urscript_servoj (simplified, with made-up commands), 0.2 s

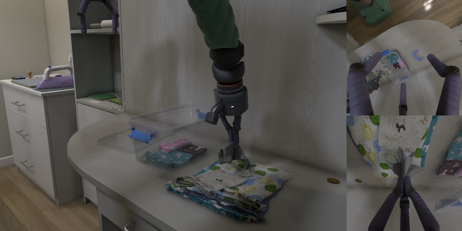R joints -1 77 8 46 -31 37 -15, 759 -106 101, 27 2 -96, -57 81 -14, 3. L joints 4 28 6 89 -24 58 9, 567 262 380, 0 0 -100, 0 100 0, 102. Torso joints 343. Camera 115 -505 360, 69 68 -25, 70 -71 0
right: servoj([-0.0124, 1.3478, 0.1383, 0.7987, -0.5461, 0.6390, -0.2553])
right: rq_move(246)
left: servoj([0.0611, 0.4805, 0.1113, 1.5568, -0.4161, 1.0092, 0.1650])
left: rq_move(0)
set_torso([0.343])

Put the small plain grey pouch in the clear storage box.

right: servoj([-0.0298, 1.3018, 0.1463, 0.8305, -0.5453, 0.6509, -0.2421])
right: rq_move(255)
left: servoj([0.0612, 0.4798, 0.1115, 1.5576, -0.4162, 1.0089, 0.1650])
